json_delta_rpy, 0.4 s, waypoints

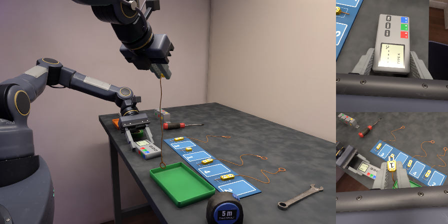R 472 50 1116, 59 49 -64, 65 -76 0, 15. L 461 255 838, 14 -75 -65, -98 -18 0, 64. Camera 267 -542 1182, 33 91 -26, 94 -35 0

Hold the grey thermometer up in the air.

{"right": {"position": {"x": -0.8, "y": 10.8, "z": 1.2}, "grip": 0.00}, "left": {"position": {"x": -0.1, "y": 0.0, "z": 10.0}, "rotation": {"roll": 0.0, "pitch": 0.0, "yaw": 0.5}, "grip": 0.49}}
